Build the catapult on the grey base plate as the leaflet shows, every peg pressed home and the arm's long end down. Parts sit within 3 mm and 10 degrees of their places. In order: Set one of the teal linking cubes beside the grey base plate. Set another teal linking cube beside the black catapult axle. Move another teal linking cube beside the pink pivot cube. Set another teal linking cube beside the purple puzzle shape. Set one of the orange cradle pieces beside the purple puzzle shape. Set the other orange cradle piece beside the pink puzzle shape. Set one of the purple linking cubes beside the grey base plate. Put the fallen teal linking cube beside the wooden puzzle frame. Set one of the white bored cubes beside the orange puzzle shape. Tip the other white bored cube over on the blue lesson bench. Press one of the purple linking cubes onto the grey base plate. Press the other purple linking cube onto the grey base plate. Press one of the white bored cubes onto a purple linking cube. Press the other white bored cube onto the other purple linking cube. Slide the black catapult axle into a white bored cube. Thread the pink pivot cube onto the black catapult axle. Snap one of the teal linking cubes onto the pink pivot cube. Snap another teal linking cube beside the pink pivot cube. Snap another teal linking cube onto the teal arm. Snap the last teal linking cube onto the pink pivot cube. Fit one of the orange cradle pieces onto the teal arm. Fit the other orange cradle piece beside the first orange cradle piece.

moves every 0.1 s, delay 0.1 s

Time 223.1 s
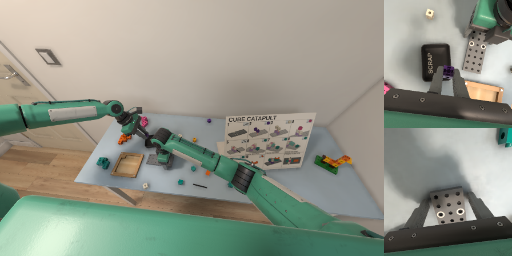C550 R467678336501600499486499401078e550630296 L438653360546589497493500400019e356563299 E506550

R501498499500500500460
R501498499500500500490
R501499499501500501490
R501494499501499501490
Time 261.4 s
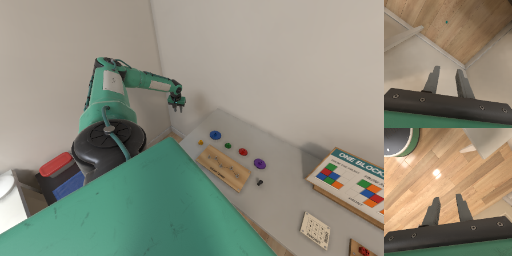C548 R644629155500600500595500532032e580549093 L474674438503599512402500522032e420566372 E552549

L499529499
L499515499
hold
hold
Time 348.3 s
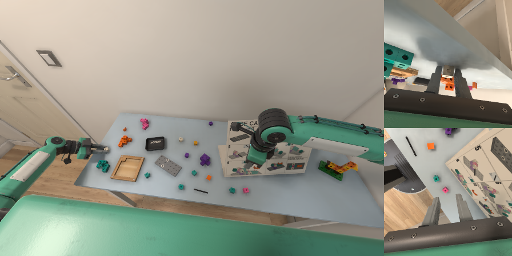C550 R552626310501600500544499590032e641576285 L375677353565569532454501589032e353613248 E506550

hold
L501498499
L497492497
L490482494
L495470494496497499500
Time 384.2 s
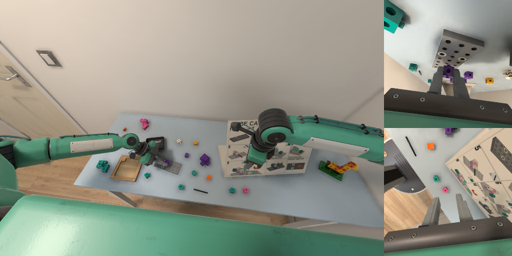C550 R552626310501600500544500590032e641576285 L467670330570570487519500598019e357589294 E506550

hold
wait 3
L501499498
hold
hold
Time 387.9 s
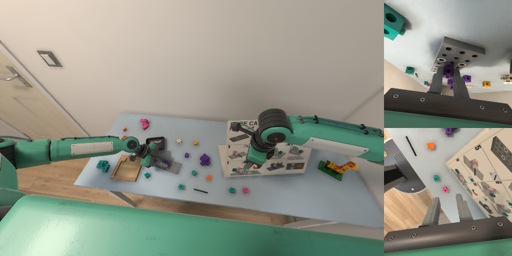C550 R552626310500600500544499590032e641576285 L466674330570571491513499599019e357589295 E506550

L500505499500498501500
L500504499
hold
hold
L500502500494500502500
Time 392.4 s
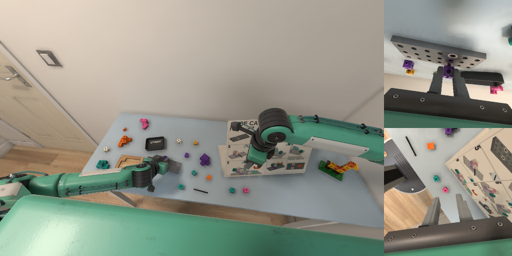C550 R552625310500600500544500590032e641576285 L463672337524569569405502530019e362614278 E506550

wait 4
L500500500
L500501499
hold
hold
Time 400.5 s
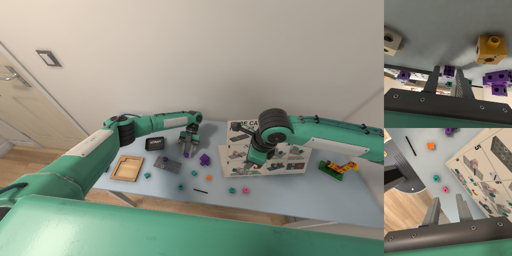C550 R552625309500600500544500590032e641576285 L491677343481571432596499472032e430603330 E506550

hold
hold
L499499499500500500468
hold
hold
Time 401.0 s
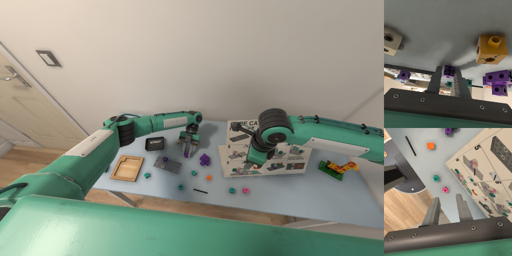C550 R552625309500600500544500590032e641576285 L491677343481571432596499472019e430603330 E506550

hold
L499493499
L499481499
L497473498505498504500
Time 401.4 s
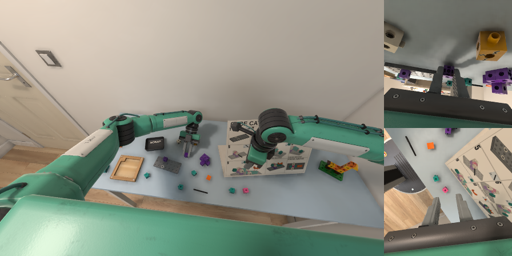C550 R552625309500600500544500590032e641576285 L491675343481571432596499472019e429603330 E506550

L493471494513493511500e482474510
L490475492519489517500e481465512
L488480491523486520500e484469509
L487486490525485520500e486477505
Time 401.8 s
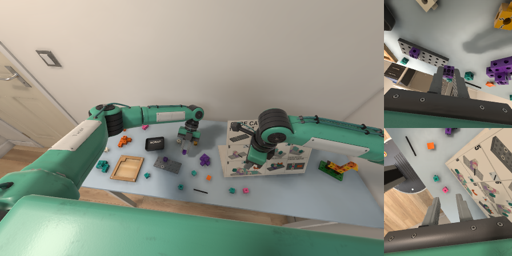C550 R552625309500600500544500590032e641575285 L488664341474580446596522486019e422592334 E506550

L486490491526484518500e490481504
L486494491527484517500
L487495491528483516500
L488497491528483514500
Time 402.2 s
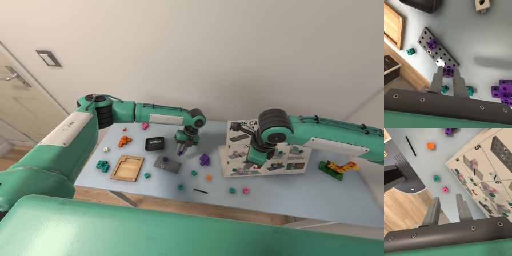C550 R552625309500600500544500590032e641576285 L482660337460588472586546522019e416583336 E506550

L487499491529483512500
L487501491530484511500e509487505
L488502491530484509500e514485506
L488504491530484507500e516492504
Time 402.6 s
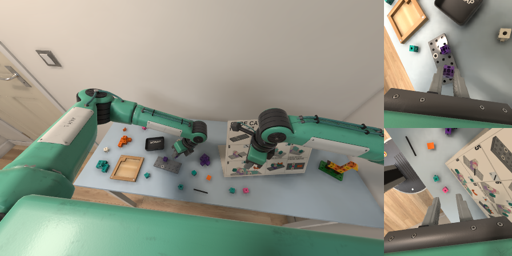C550 R552625309500600500544500590032e641575285 L477660333448586500567541562019e418579337 E506550

L488507492530485506500e521491505
L489509492528487504500e523498503
L491511493525490503500e517509500
L493515494518492502500e512516498
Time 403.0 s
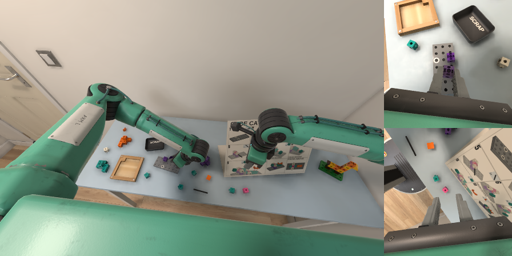C550 R552626310500600500544500590032e640576285 L472664330440576524549513586019e425576339 E506550

L495517497509495501500
L497514499503498500500
hold
L500501499
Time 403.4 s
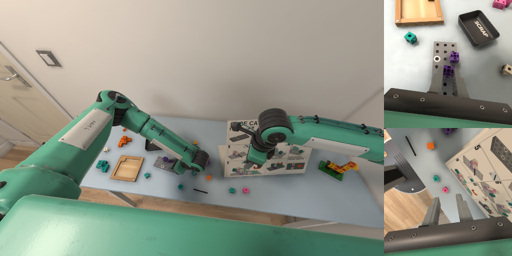C550 R552625309500600500544500590032e641576285 L470670329437572529544502590019e429582338 E506550

hold
hold
hold
L498502498501500500500
L497505497
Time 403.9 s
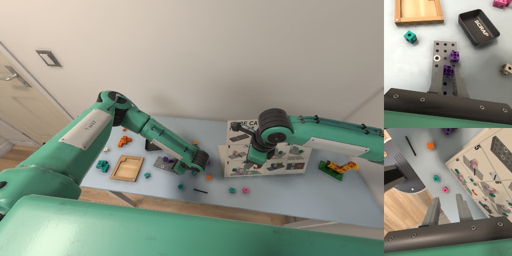C550 R552625310500600500544500590032e641576285 L471671329437572529544502590019e429582338 E506550

L498506497501501500500
L499505498
L499503499
hold
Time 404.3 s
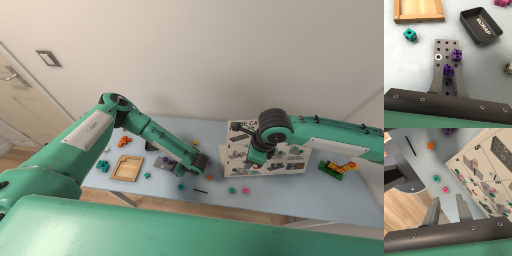C550 R552625310500600500544500590032e641576285 L470673328437571531545501589019e430584338 E506550

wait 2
L499500500
hold
L499501499
hold
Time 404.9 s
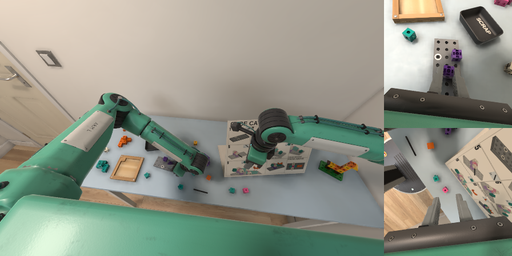C550 R552625310500600500544500590032e641576285 L470674329437571531545501589019e430584337 E506550

L500501499500501500500
L500501499499502500500
L500501499
L499501499500501500500
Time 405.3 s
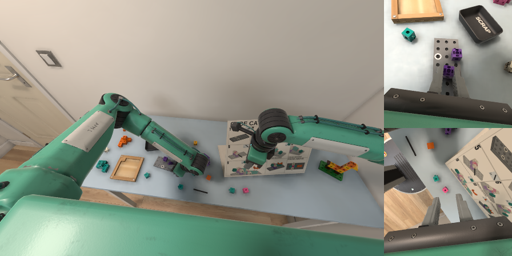C550 R552625310500600500544500590032e641576285 L470674329437571531546501589019e430584338 E506550

hold
L499501499500501500500
hold
hold
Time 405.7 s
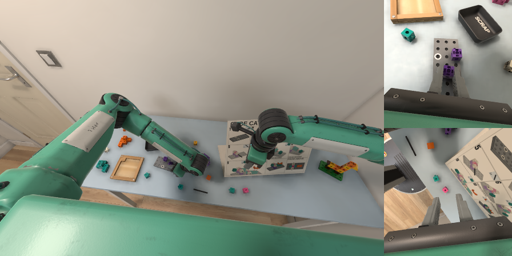C550 R552625310500600500544500590032e641576285 L470674329438571532547501588019e430584338 E506550

L499501499500501499500
L499502499500502499500
L498503499499502499500
L498504499499503499500
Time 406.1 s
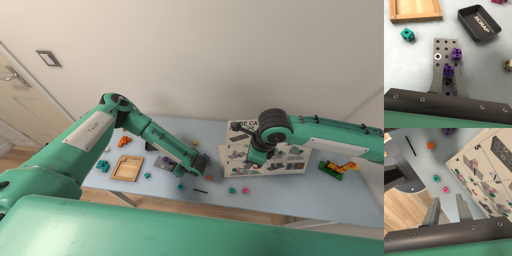C550 R552625310500600500544500590032e641576285 L470674329438571533548501588019e430584338 E506550

L498505499
L498506500500503499500
L498505500500503499500
hold
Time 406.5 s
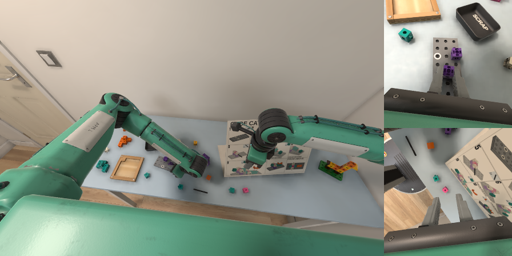C550 R552625310500600500544500590032e640576285 L470675329440571535551501586019e430584338 E506550

hold
L498502499505500497500
L499501498510500494500
L498503498512500491500
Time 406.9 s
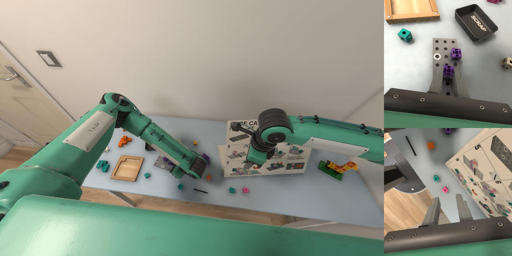C550 R552626310500600500544499590032e640576285 L470674329441571539552496585019e430584338 E506550

L498504499512500491500
L498504500508499493500
L499504501
L499502501500500497500
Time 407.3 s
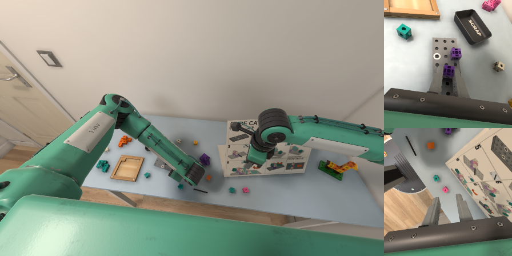C550 R552625310500600500544499590032e640576286 L470673328446568548551481584019e430585338 E506550

L499499501498500498500
L499497501494500501500
L499495500490500505500e501492502
L500495499490499506500e504493502
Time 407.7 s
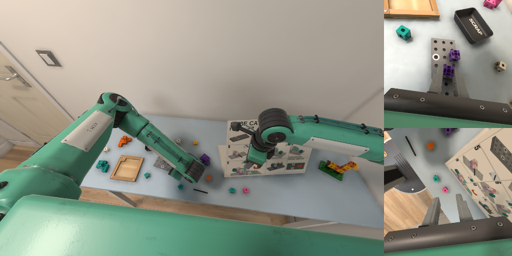C550 R552625310500600500544500590032e641576285 L470672328445571544551488585019e429584337 E506550

L500497500491499505500e504496501
L500499500494500503500
hold
hold
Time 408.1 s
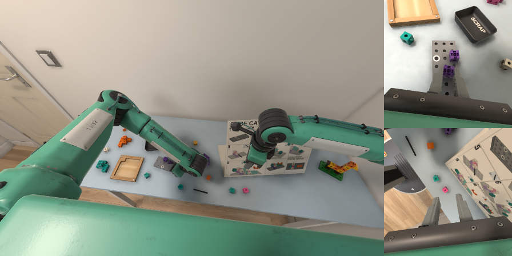C550 R552625310500600500544500590032e641576285 L470671328440572535551501586019e430582338 E506550

L498488498499503499500
L496477498497508498500
L494473499495517496500
L492477498493525495500
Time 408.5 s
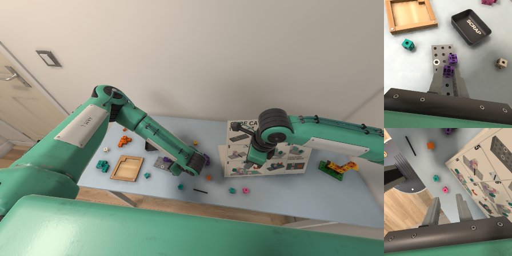C550 R552625309500600500544500590032e641576285 L470665328445574538559502581019e427577339 E506550

L490483498493529495500
L490490498494531495500
L491495498497532496500e460487492
L491498498500533497500e447504485
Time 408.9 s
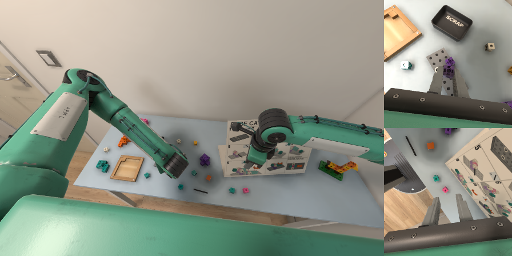C550 R552625310500600500544500590032e641576285 L466659328472582550589502546019e415564339 E506550

L490502498502532498500e443516478
L489505497505532499500e441518473
L490509497507531500500e444522468
L492512498509529500500e448522465
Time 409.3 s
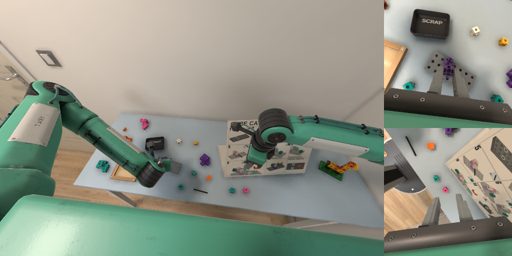C550 R552625310500600500544500590032e641576285 L462660327501580560600499499019e392568330 E506550

L494516499510524500500e456523466
L494519499509519500500e467522469
L496520498505511500500e479523475
L499519498502503500500e490523484
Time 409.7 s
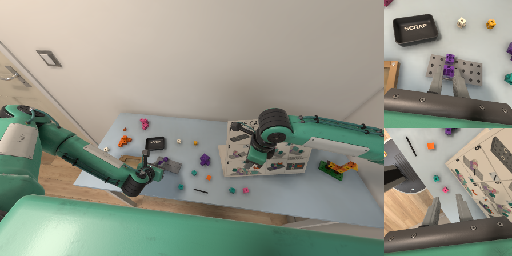C550 R552625310500600500544499590032e641576285 L460667327521572566595501469019e373578316 E506550

L500511499e498514493
hold
hold
hold
L502501501499500498500e497500498
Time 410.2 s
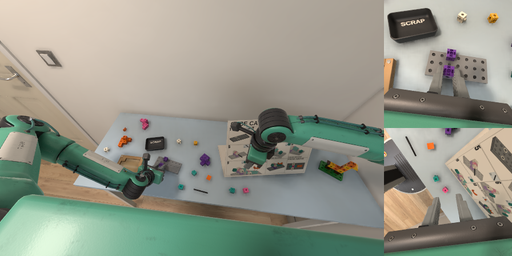C550 R552625310500600500544500590032e641576285 L459672326523571567594501466019e370584311 E506550

L503502502498501496500e493501493
L502502501e492503492
L501502499e495505494
hold
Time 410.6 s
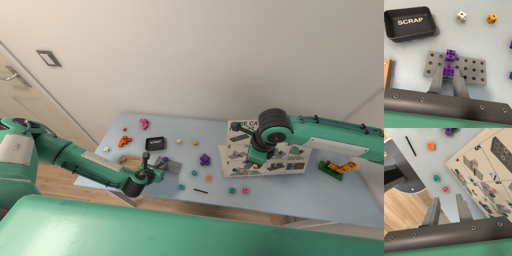C550 R552625310500600500544500590032e641576285 L460673327526571565594498466019e368585309 E506550

L500500499500500500500
hold
hold
L500499499499500500500e498501498
L500500499e496503495
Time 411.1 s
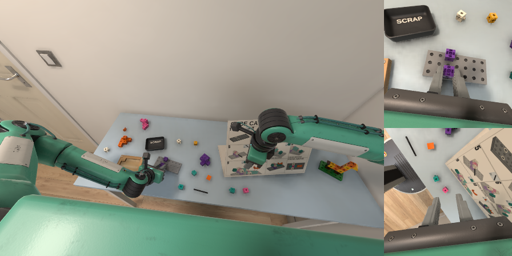C550 R552625310500600500544500590032e641576285 L460673327526571565594497466019e368586308 E506550

L499501498e496504494
Le497505494
L500500500
L501500500
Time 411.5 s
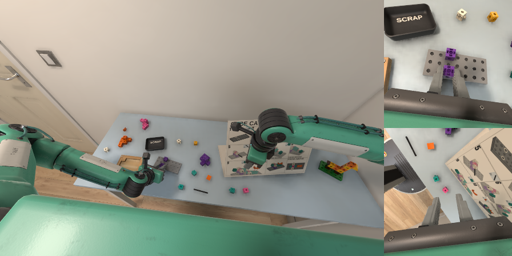C550 R552625310500600500544499590032e641576285 L460673327526572564594497466019e366588306 E506550

hold
L500500499
hold
hold
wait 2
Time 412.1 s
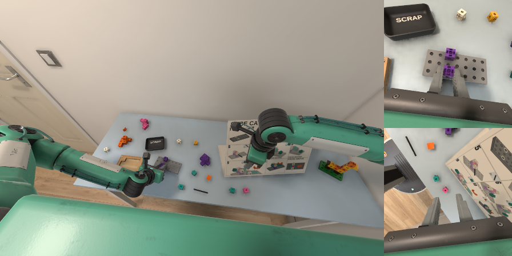C550 R552625310500600500544499590032e641576285 L460674327526572564594497466019e366588305 E506550

L500502500499500500500
L500504500498500501500
L500505500
L500507500
L500509500
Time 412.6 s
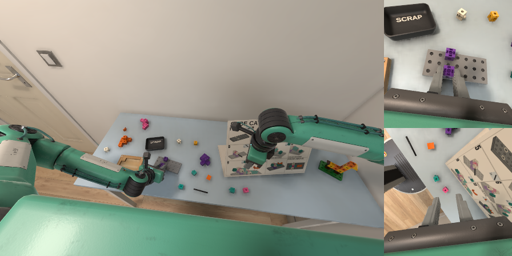C550 R552625310500600500544499590032e641576285 L460674327525572564594497466019e366588306 E506550

L500508500
L500507500
hold
L500505500
L500503500
hold
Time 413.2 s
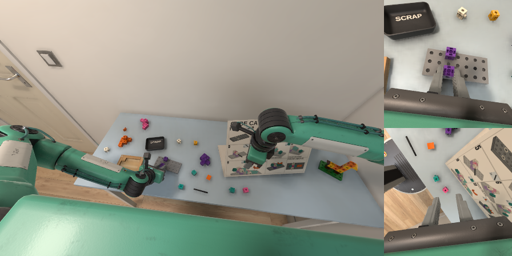C550 R552625310500600500544499590032e641576286 L460675328525572564594497466019e366589306 E506550

L500502499
hold
hold
L500501500499500500513
L500498499500500499500
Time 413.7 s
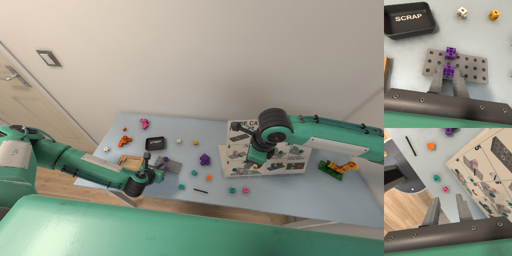C550 R552625310500600500544500590032e641576285 L460674327525572564594497466019e366589306 E506550

L498490493
L496482488499499499500
L497479493494492493500
L500480501488485486500
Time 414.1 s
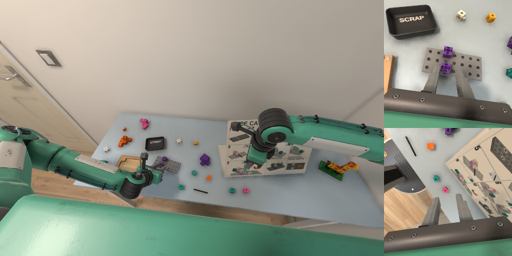C550 R552625310500600500544500590032e641576285 L459670324526573564595495468032e364587304 E506550

L503484508484480481500
L504488512482478480500
L504491513481476480500
L504493513481476481500
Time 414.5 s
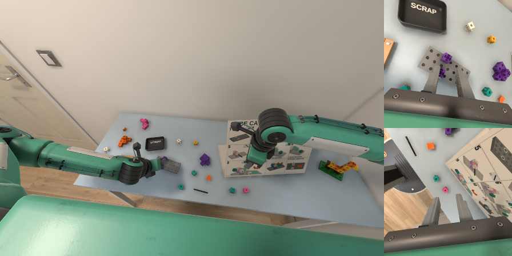C550 R552625310500600500544500590032e641576285 L460663329529580553593464503032e359582300 E506550

L505494512481475483500e500493503
L505495512480474484500e502492506
L505496513480474485500e502495505
L504496513480474486500
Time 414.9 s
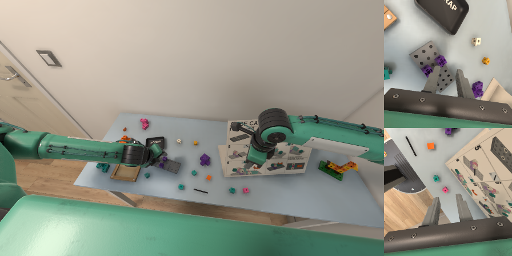C550 R552625310501600500544499590032e641576285 L462661335532586539572451550032e359579301 E506550

L505497512480474487500
L505497512479473488500
L504498512479472489500
L504498513479472491500
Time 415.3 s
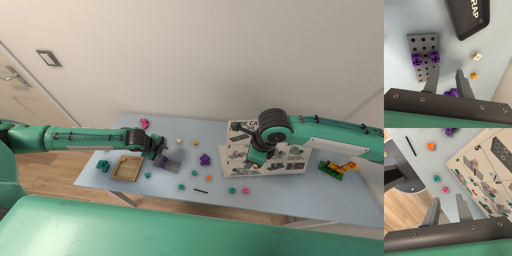C550 R552625310501600500544499590032e641576285 L464660341536590525534463586032e360579302 E506550

L505499512478473492500
L505499512478473493500e510501511
L504500512478472494500e510501511
L504499513478472496500
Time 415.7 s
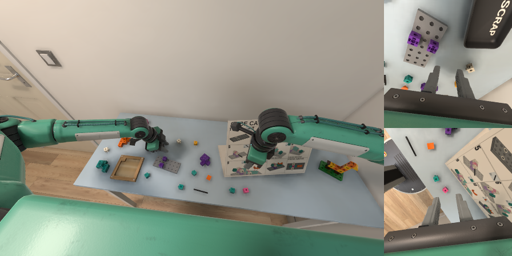C550 R552625310501600500544499590032e641576285 L466660347539592510491493599032e363580306 E506550

L504499513477472497500
L505500512477472498500
L505501512477472499500
L505501512477472500500
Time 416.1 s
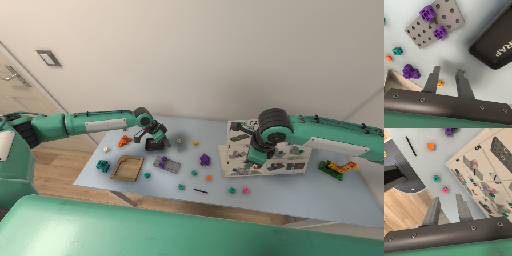C550 R552625310501600500544499590032e641575285 L468660353541591494451528583032e368581310 E506550

L504501512477473502500
L504501512477473503500e518504514
L504502513477473504500e519502515
L504503513477474505500
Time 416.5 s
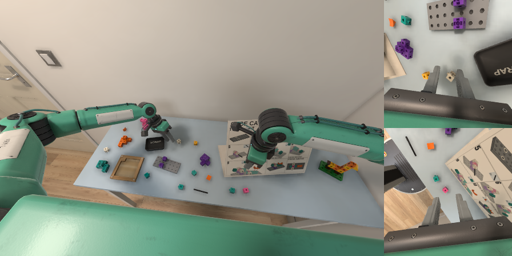C550 R552625310501600500544499590032e641576285 L470661358544588480423548541032e374584315 E506550

L504503513476474507500
L504503513476474508500
L504503513476475509500
L504505512476476509500
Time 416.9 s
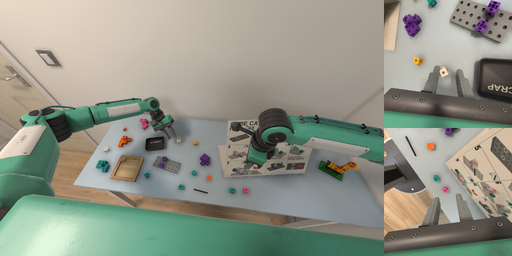C550 R552625309501600500544499590032e641576285 L472663364545583467412547496032e383586321 E506550

L504506511478477510500e527505514
L504506510480480510500e527504513
L503505509482483509500
L502506508484485509500
